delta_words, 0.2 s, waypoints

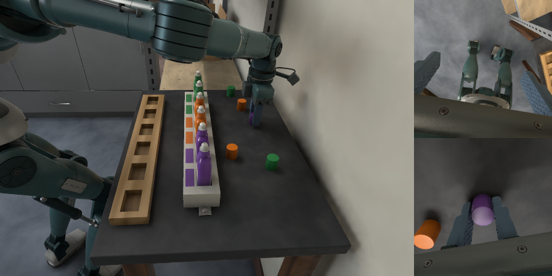R 150 401 630, 0 100 0, 9 0 -100, 27. L -421 -19 1006, 0 100 0, 83 0 -56, 110. Base. Camera 420, 2 60 80, 100 -3 0

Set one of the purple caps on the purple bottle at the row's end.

R left 9 up 61 near 16 tipaway 0 close 8 L right 0 B500500500
